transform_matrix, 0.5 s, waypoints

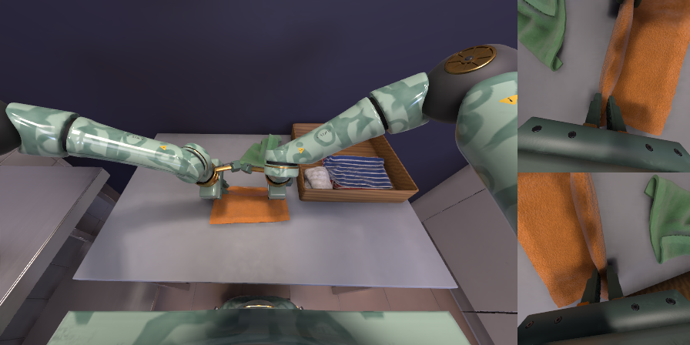R 469 -47 840, 27 2 -96, 96 0 27, 12. L 470 114 841, 27 -20 -94, -96 0 -28, 11. Base. Head 0 52. Camera 153 0 1337, 61 0 -79, 0 -100 0
right matrix: -0.010 0.963 0.269 0.469 1.000 0.004 0.025 -0.047 0.023 0.269 -0.963 0.840; gripper: 0.012
left matrix: -0.058 -0.961 0.270 0.470 -0.979 0.002 -0.202 0.114 0.193 -0.276 -0.942 0.841; gripper: 0.011
base: 0.000 0.000 0.000
head: 0.000 0.908

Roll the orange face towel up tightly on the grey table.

right matrix: -0.017 0.872 0.489 0.445 1.000 0.004 0.028 -0.048 0.022 0.489 -0.872 0.836; gripper: 0.010
left matrix: -0.102 -0.871 0.481 0.443 -0.979 0.003 -0.202 0.114 0.175 -0.492 -0.853 0.836; gripper: 0.009
head: 0.002 0.907
